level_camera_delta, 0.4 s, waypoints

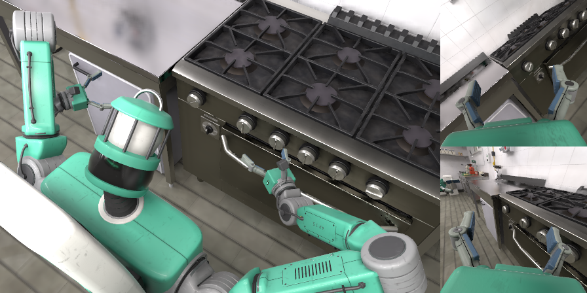R 157 944 720, -34 7 94, 93 19 32, 116. L -363 965 1007, 88 7 48, 43 33 -84, 116. Base. Camera 1933, 2 79 62, 100 -3 0

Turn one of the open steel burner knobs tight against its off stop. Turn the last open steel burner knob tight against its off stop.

R500500499500500500500 L499500500500500500500 B513474521
